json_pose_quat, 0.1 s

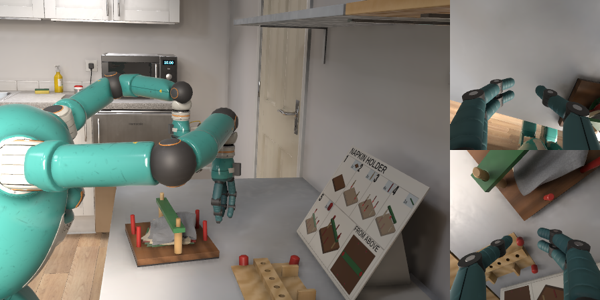R 534 -136 118, 0 -10 -100, 48 88 -9, 40, tips 0 -29 145, 12 28 147, -12 28 147. L 471 290 145, -1 0 -100, 26 -97 0, 34, tips 0 26 146, 12 -25 147, -12 -25 146. Base. Camera 295 -1336 559, 19 96 -22, 98 -19 3
{"right": {"position": [0.534, -0.136, 0.118], "rotation": [0.011, 0.245, 0.968, -0.048], "gripper": 0.040, "thumb": [0.000, -0.029, 0.145], "index": [0.012, 0.028, 0.147], "middle": [-0.012, 0.028, 0.147]}, "left": {"position": [0.471, 0.290, 0.145], "rotation": [0.002, -0.991, -0.131, 0.004], "gripper": 0.034, "thumb": [0.000, 0.026, 0.146], "index": [0.012, -0.025, 0.147], "middle": [-0.012, -0.025, 0.146]}, "base": [0.000, 0.000, 0.000]}

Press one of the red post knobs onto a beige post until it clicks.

{"right": {"position": [0.550, -0.150, 0.108], "rotation": [0.011, 0.172, 0.983, -0.064], "gripper": 0.041}, "left": {"position": [0.471, 0.290, 0.144], "thumb": [0.000, 0.026, 0.145]}}
